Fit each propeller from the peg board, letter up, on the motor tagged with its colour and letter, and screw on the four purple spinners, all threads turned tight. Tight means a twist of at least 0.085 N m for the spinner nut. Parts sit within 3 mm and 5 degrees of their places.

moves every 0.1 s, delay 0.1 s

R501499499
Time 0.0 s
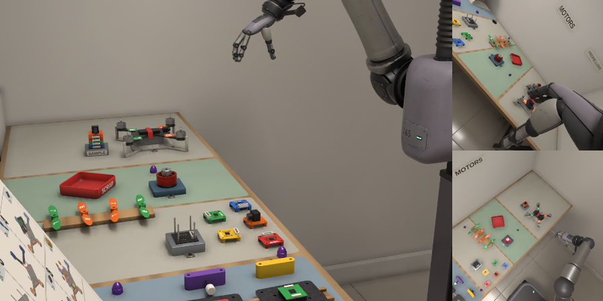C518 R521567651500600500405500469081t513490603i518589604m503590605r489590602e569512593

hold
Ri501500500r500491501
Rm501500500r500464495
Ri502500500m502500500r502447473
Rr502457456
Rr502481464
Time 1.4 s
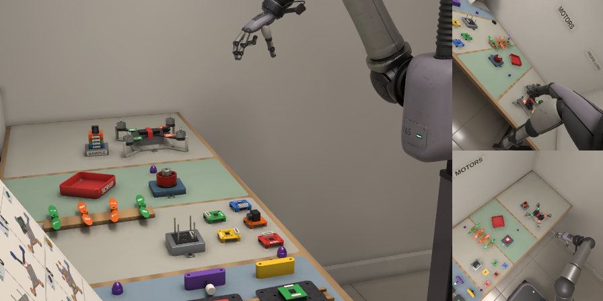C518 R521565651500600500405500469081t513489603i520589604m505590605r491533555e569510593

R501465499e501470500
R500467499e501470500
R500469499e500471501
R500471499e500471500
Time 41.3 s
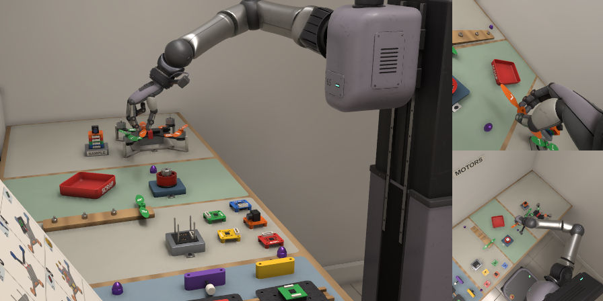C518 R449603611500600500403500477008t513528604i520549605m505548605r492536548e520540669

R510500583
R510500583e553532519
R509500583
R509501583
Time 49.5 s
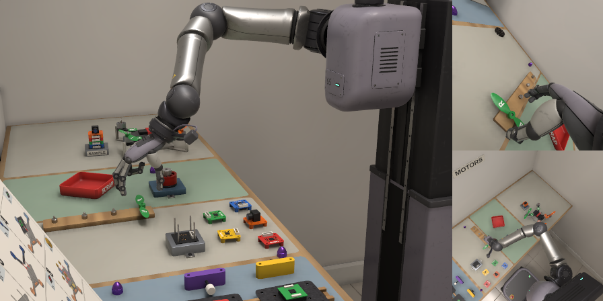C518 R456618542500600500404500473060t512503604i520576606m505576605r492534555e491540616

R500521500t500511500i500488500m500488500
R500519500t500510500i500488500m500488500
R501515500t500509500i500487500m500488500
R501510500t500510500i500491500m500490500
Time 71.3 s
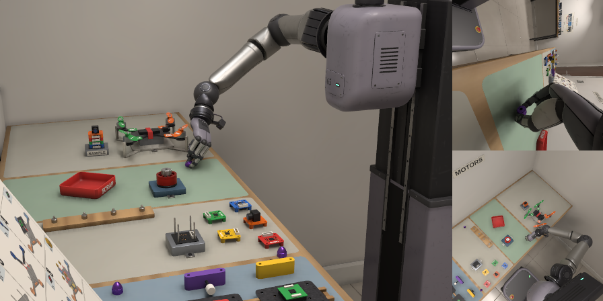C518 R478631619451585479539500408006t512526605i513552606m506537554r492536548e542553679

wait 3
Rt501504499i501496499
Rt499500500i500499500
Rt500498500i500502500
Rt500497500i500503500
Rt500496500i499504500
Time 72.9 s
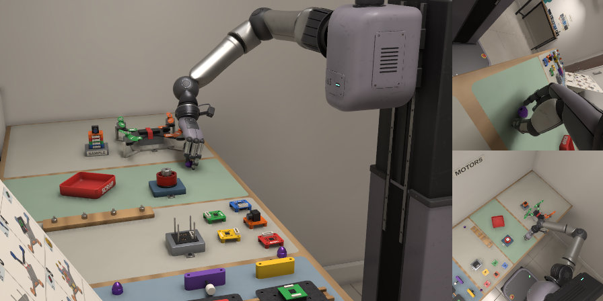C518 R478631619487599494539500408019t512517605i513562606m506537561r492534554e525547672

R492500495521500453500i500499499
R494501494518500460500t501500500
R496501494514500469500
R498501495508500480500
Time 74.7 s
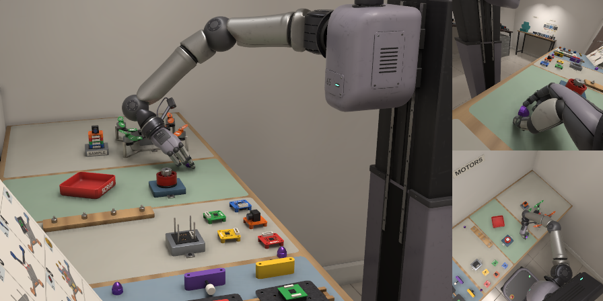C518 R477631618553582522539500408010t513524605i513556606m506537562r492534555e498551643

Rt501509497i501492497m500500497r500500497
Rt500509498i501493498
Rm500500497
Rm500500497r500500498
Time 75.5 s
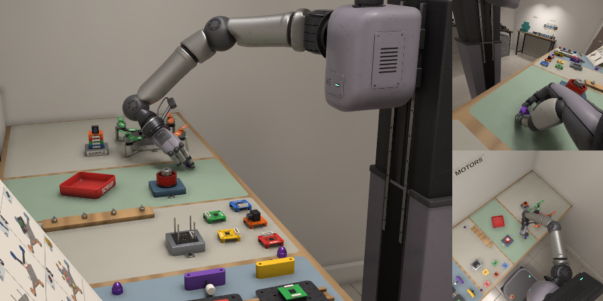C518 R477631618553582522539500408005t513527604i513553605m506537556r492534551e498550643

R504494501493500518500e519484535
R506494502489500528500
R507494502484500537500
R507495502482500542500m500501499r500501499
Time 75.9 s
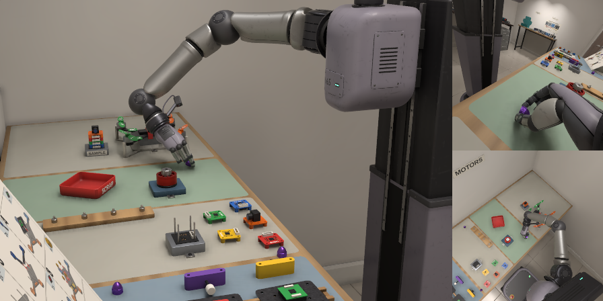C518 R477630619540590517539501408005t513527604i513553605m506537555r492535549e503546651

R508497500481500544500
R508498499481500545500
R508501499480499545500
R507503500481500543500
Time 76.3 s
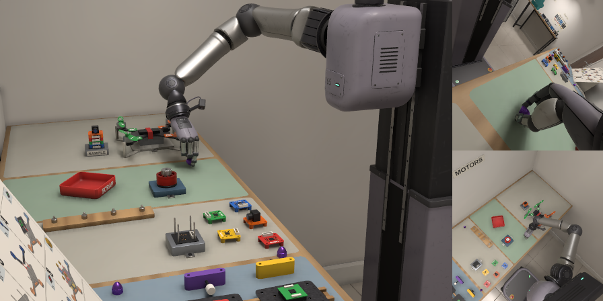C518 R478630619495600499538501408006t513527604i513553605m506538554r492536548e522545670

R505504500485500536500
R504503501489500526500
R502502500494500516500
hold
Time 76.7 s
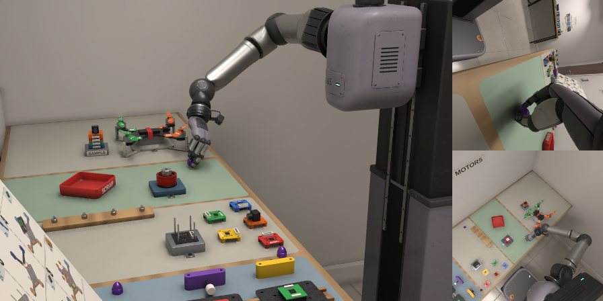C518 R478630619456588481539500408006t513527604i513553605m506538554r492536548e541552679

hold
hold
hold
hold
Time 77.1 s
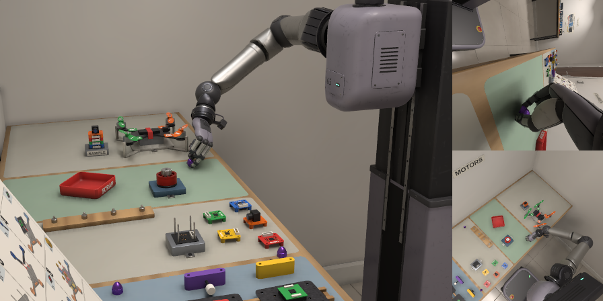C518 R478631619450584479539500408006t513527604i513553605m506538554r492536548e543553680

Rt500503499i500496499
Rt499500500i500499500
Rt500499500i500502500
Rt500498500i500503500
Rt500496500i500504500
Rt500491500i500508500m500500502r500499502
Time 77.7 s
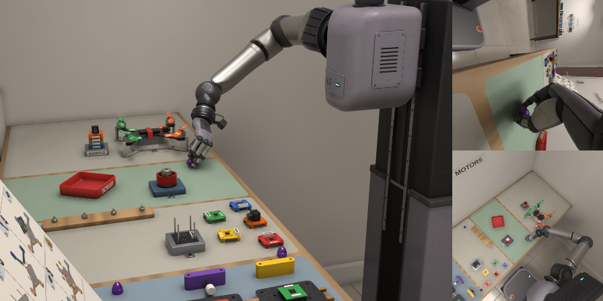C518 R478631619450584479539500408009t512525604i513555605m506538554r492536548e543553680

Rt500486500i500513500m500499504r500499504
R501498499m500500505r500499505
R505492501m500500505r500499505
R509485502500500499500m499499504
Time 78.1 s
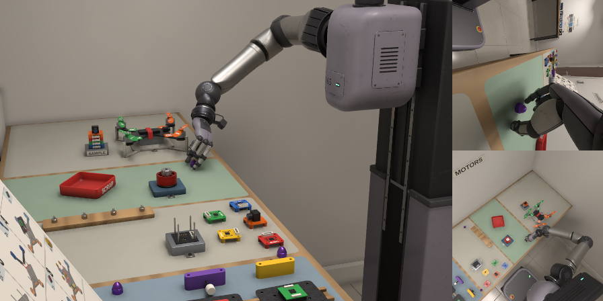C518 R478630619450584479539500408028t512512605i513568605m506537558r492534552e543553680

R507482502503500492500
R501482500507500483500r500500501
R493482497513500471500m500500501
R488483494516500463500
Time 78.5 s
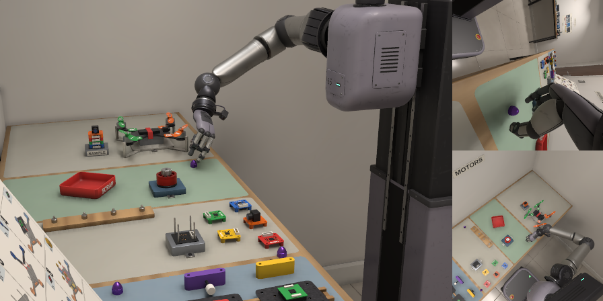C518 R481626620459589482539500408030t512510604i513569605m505536562r492534555e546554680

R488484494516500464500
R490486494514500470500
R494490496509500481500
hold
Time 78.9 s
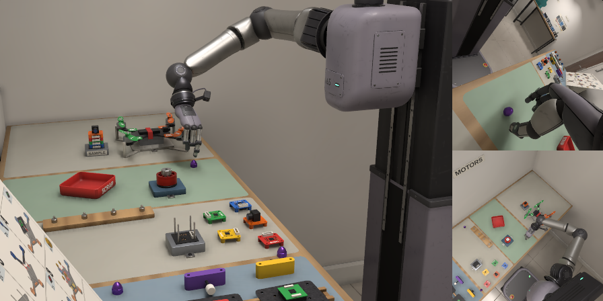C518 R478621619494600498539500408030t512510604i513569605m505536562r492534555e528547674

R500497499502500496500
hold
hold
hold
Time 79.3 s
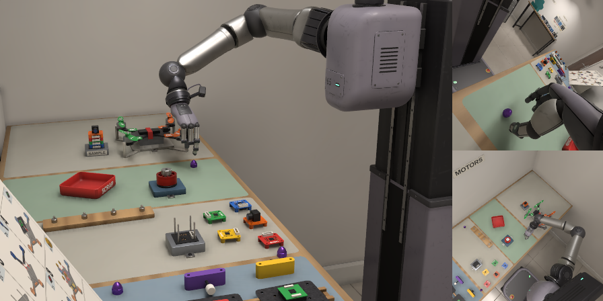C518 R478621619500600500539500408030t512510604i513569605m505536562r492534555e524545672

R500500499
Rt500497501i501503501m500500504
Rt500491501i503510501m499504519
Rt500485500i505516500m499523536
Rt500484498i505516498m500544536
Rt500488498i502510498m501544522
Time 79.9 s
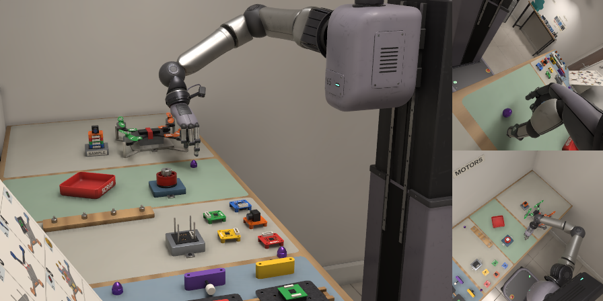C518 R478621619500600500539500408046t512501605i516579606m504541583r492534555e524545672

Ri502504499m501532506
Rm501516500
hold
R501498499t500503501i501496501m500495500
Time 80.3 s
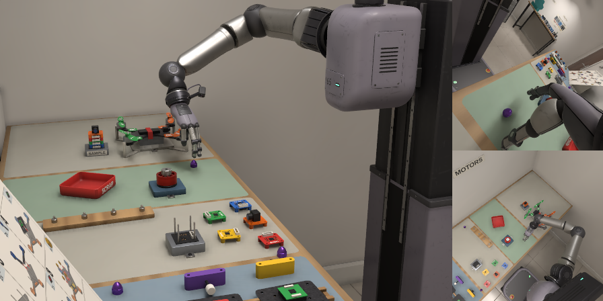C518 R478621619500600500539500408081t512490603i519589604m505587605r492534555e524545672

R502491499t500509501i501488501m500488500
R503485500m500494500
R505491500i500499499m500495500
R506503500t500504500i500500499
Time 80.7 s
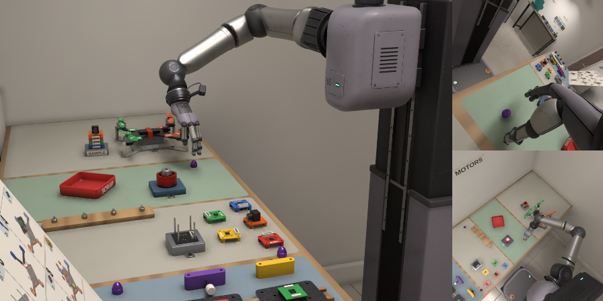C518 R478619619500600500539500408069t512497605i520578606m505580605r492534555e525545672

R505512500t501510501i500496500m500493500r500500499
R503513500t500502500i500498500m500499500r500500501
R501510500
Rr500500501
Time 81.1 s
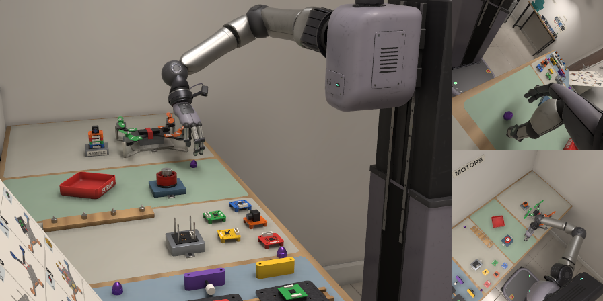C518 R479621619500600500539500408059t513504605i520576605m505576605r492534555e525546673

hold
hold
hold
hold
hold
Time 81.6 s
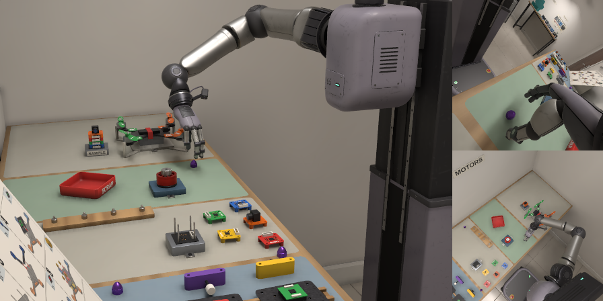C518 R479622619500600500539500408064t512501604i520578605m505578605r492534556e525546672

R501506499t500509500i500492500m500492500
R500512499t500512500i500488500m500488500
R500519499t500512500i500488500m500488500
R500521499t500511500i500488500m500488500
R501519499t500510500i500488500m500488500
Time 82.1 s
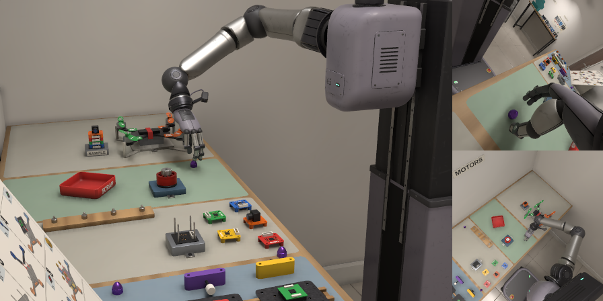C518 R479625619500600500539500408043t512511604i520567605m505567605r492534556e523546671

R501515499t500510500i500487500m500488500
Rt500510500i500494500m500495500
R500505499t500503500i500495500m500495500
Rt500504500
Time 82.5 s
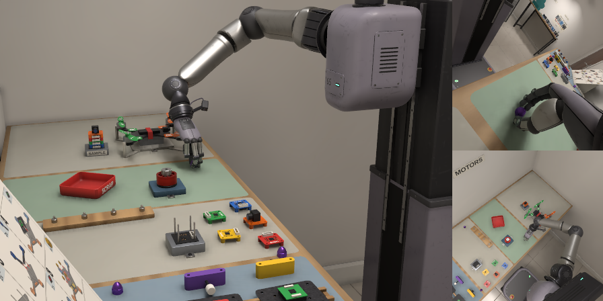C518 R479631619500600500539500408018t512523605i520553606m505554605r492534556e521546670

Rt500503499i499497499m500498499r500500499
R500500500t502516495i498491497m499493497r500500498
R500499500t503526489i498486495m499488494r500500497
R501489500500498500500
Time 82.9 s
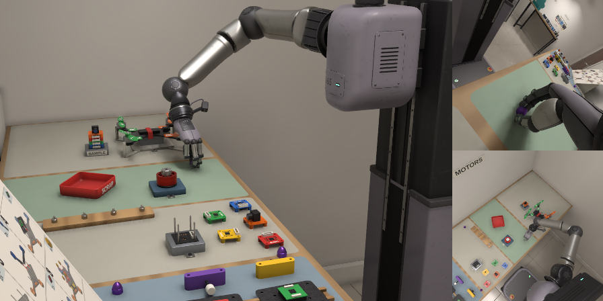C518 R479631619500600500539500408012t513527604i520551605m505551605r492534555e521546670

R500477501500496500500t502522491r500500498
R499460505500489500500t502519493i497488496m500491496r500500498
R497447510500482500500t502515494i497490496m500493497r500500498
R494442520500474500500t502512496i497492497m500494498r500500498
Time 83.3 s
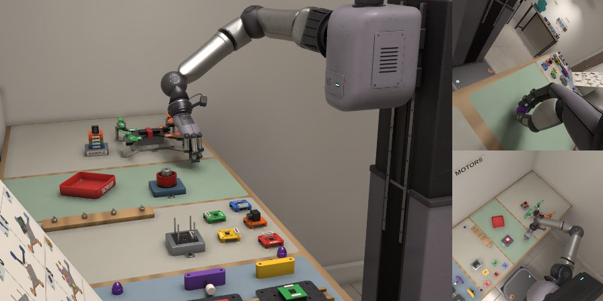C518 R479626620500600500543500410009t512529604i521550605m504550604r492534552e522546671

R491444530500469500500t502508498i498494498m501496499r500500498
R488454541500465500500t502507498i498495498m501497499r500500498
R485466550501463499500t502506499m500497499r500500498e487493491
R482481557501463499500t501505499i499496499m500498499r500501498
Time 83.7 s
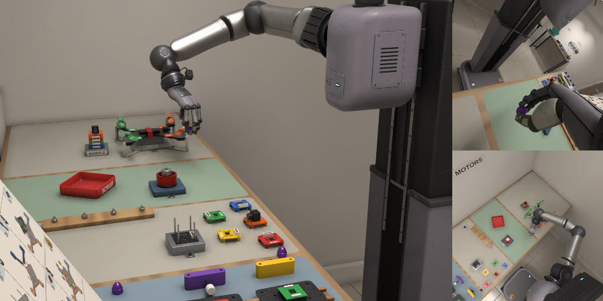C518 R477609628499600500568500427011t512527604i520550605m505551605r492534550e523543671

R481494560501465499500
R483507555500471499500r500501500
R486517546500477499500
R491521531501485500500t500505499
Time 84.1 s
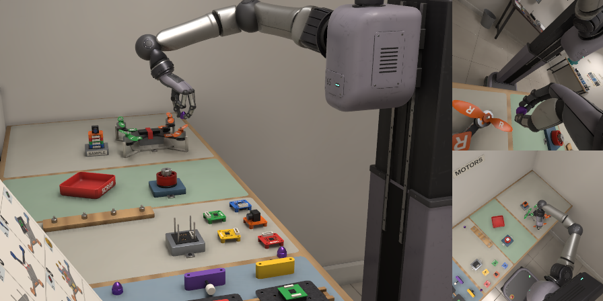C518 R471605646500600500590500457012t513526605i520551606m505550605r492535548e518541667

R496519517t500504499i500497499m500499500r500500501
R499513507
R500507502r500500501
Rt501503499i499498499m500499499r500500502
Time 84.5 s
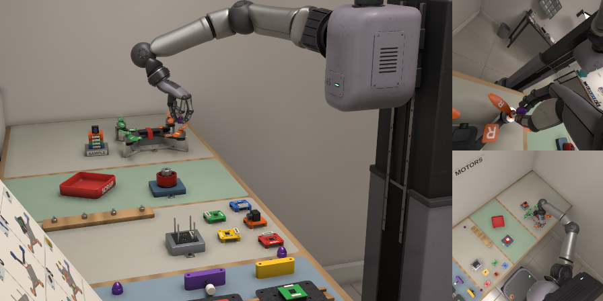C518 R469611654500600500595500469012t512526605i520550606m505551605r492535549e514542664

hold
hold
Rt501507498i499496499m500498499
Rt501512496i499493498m500495498r500500499
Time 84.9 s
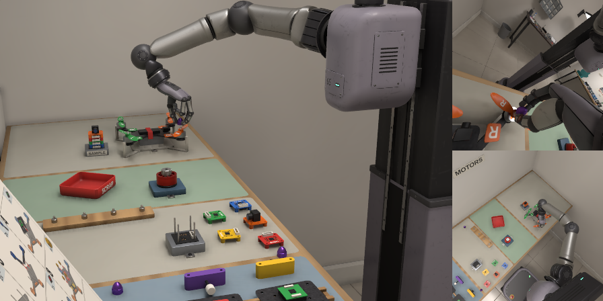C518 R469612654500600500595500469012t513526604i520551605m505551605r492535551e514542664

Rt501517494i499491497m500493497r500500498
hold
Ri498491497r500501498
Rt502515495
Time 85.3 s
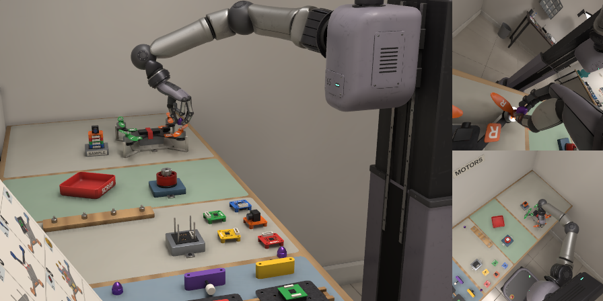C518 R469612654500600500595500469010t512528604i521550605m506551605r492535549e514542664

Rr500501498
Rt502514496i498492497m499494498
Rt502513496i498493497
Rt502512496m499495498e498496498
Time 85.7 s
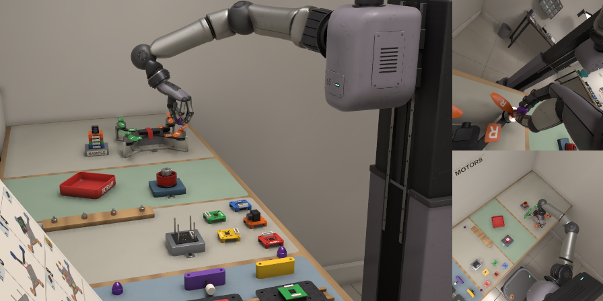C518 R469612654500600500595500469010t512527604i520550605m506551605r492536547e514542664

Rt502511497i499494498
Rt502510497m500496498
Rt502511497i499493498
hold
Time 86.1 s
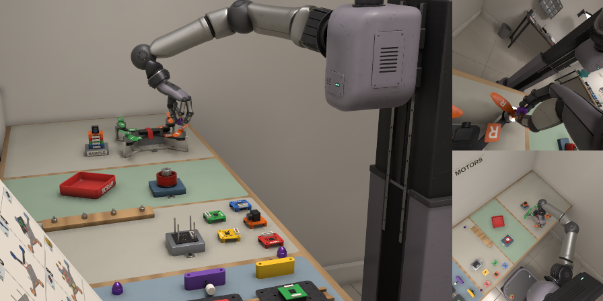C518 R469612654500600500595500469011t512527604i520550605m505550605r492536547e513541664

hold
R501501499
R501502499t501510497i499494498m500496499
R501504499
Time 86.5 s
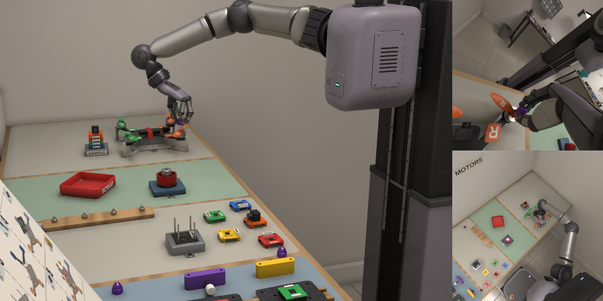C518 R469612654500600500595500469011t513527604i520550605m505550605r492536547e513541663

R501504499t501508497m500497499
R501504499t501508498
R501503499500502500500t501507498i499495498
R501502499500510500500t501509497i499494498
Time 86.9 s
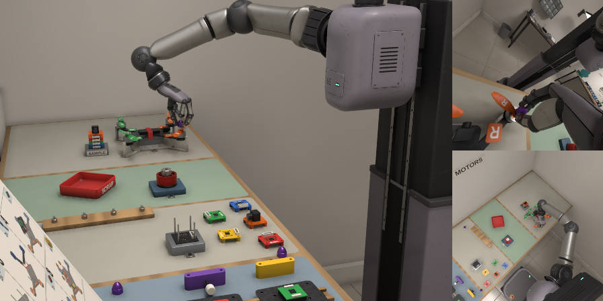C518 R469613654500600500595500469011t512527604i520550605m505550605r492536547e513542663

R501501499500521500500t501510497m500496498
R501500499500540500500t501511497
R501500500500558500500t501513496i498493498m500495498
R501500500500570500500
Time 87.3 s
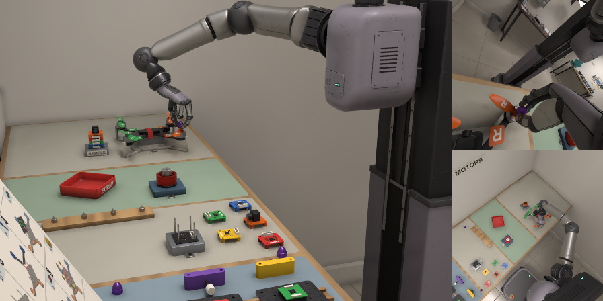C518 R469614654500600501588500452011t512527604i520550605m505550605r492536547e514542665

R502500500500576500500t502513496
R502500499499578500500t503512496
R501500499499579500500t503511497
R501500499499579500500i499494498
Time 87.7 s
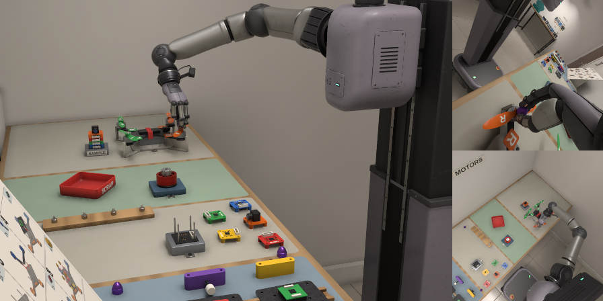C518 R469614654500600501528501404010t511527604i520550605m505551605r492536547e529546674

R501500499499579500500m500495498e570529516
R501500499499575501500t503510497
R501500499500570501500
R501500499500565501500i499495498
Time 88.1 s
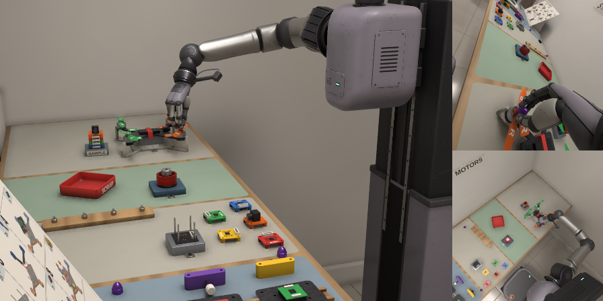C518 R469614654502600501447501415011t511527604i520549605m505551605r492536547e550555681

R501499499500561501500e529501502
R502500499500560501500t503511497i499494498e521516498
R501500498500562501500t504512496i499492497m500493497e511525496
R501500498501566501500t504513496
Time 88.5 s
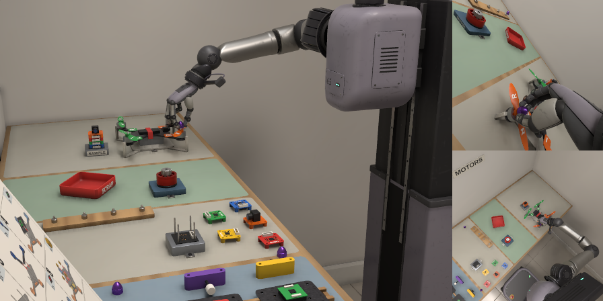C518 R469614654502600500405502468010t511528604i520550605m505552605r492536547e561557681

R500500498501571501500i498491497m500491497
R500500498502575501500
R500500498502578501500e441482496
R500500499503579501500t504511496
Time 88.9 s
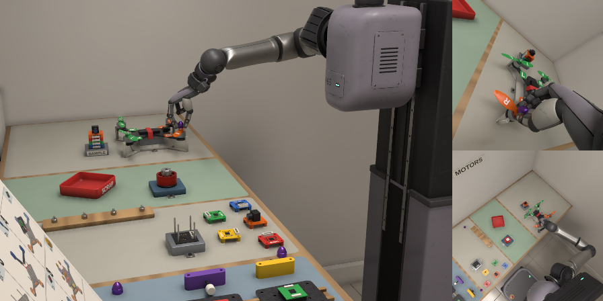C518 R469615654502600498408503540010t511529604i520551605m506552605r492536547e557561681

R500499500503580500500t504510497m499492497
R501498501504580500500
R501498501504580499500t504509497m499490496
R501498500504580499500
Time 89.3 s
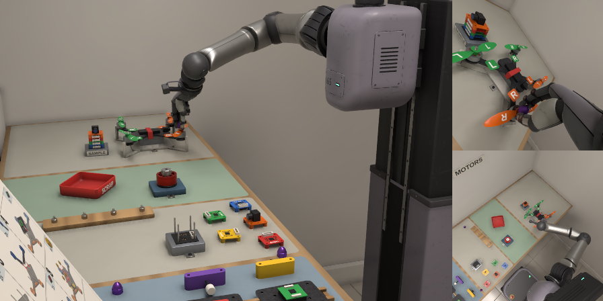C518 R469615653500600497470503595010t512529604i520551605m505552605r492536547e533548677

R501498499503565499500t502511497m500492497
R500498498502541500500
R500498498501520500500t501513496i499492497m500495497
hold
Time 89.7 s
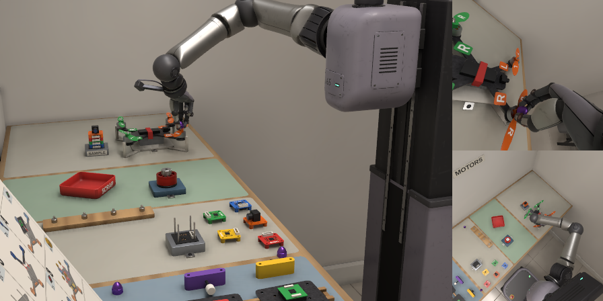C518 R469615654500600500541500591010t514527604i520550605m505550605r492536547e517537666

R501499498t501510497i499494498m500496498
Rt501509497
Rt501508498
Rm499495498
Rm499494498
hold
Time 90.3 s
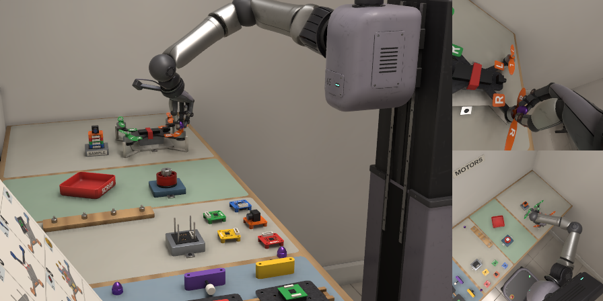C518 R469615654500600500547500588011t513527604i521550605m505551605r492536547e516537665

Rm500495498
Rt500504499i499497499m500498499
Rt500499500i500501500m500501500
R501499499500496500500t500498500i500502500m500502500
R501499499500490500500t500497500i500503500m500503500e505505505
R501499500500474500500t500497500
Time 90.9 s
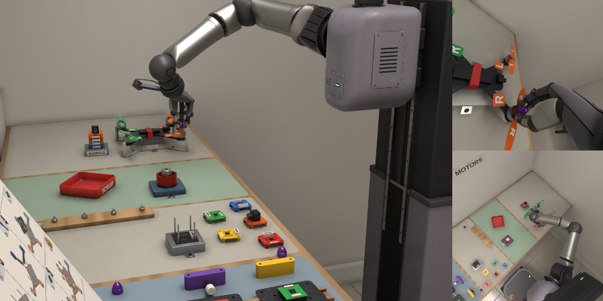C518 R469614654500600500546500589014t513526604i521552606m505553606r492536547e516537665

R501499500500453500500t500498500
R501499500500435500500i500502500m500501500r500499502
R502499498500424500500r500499504
R502499497500420501500r500499504e581566533
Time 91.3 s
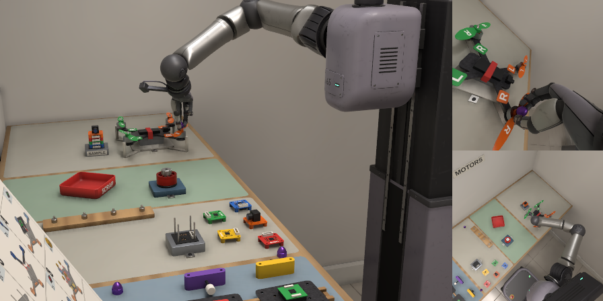C518 R469615654500600499507501600018t513524604i521555606m505555606r492536547e523540671

R501499496500419501500r500499504
R500498499501419502500i499500500r500499504
R501497502502419502500
R501497502502421503500
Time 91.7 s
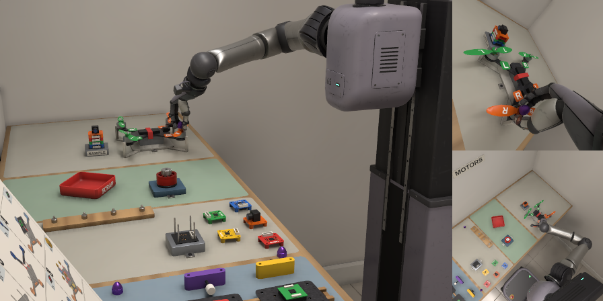C518 R469615653502600497429503570020t513523604i520556606m505557606r492534553e548559680

R501497502502426503500
R500497502501431503500m501499499
R499498502500434503500m501498499
R498498501500436503500
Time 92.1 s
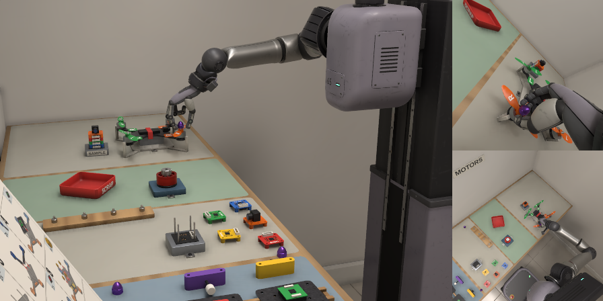C518 R470615653503600500400503495020t513523604i520556606m505557606r492534554e562562680

R498498499499434502500m500498499
R499498499499430501500
R499498498498425501500
R499497497498421501500
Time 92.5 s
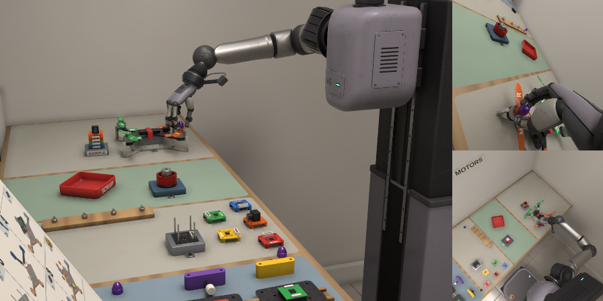C518 R470615654502600501427502431020t513523604i520556606m506556605r492534554e556559681

R499496498498419502500
R498495499498419502500
R498495499498419501500
R498497498498419501500m500501501r500500501
